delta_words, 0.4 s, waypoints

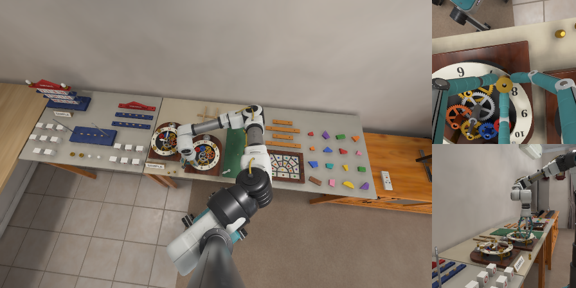R -156 1141 351, 0 100 0, -71 0 70, 22, tips 0 -17 200, 16 8 200, -15 9 200. Base. Head -39 67. Camera 1228, 0 92 39, 100 0 0

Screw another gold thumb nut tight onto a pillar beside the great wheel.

R left 1 down 1 cw 49 close 18t500511496i487495495m512492495 B500500500
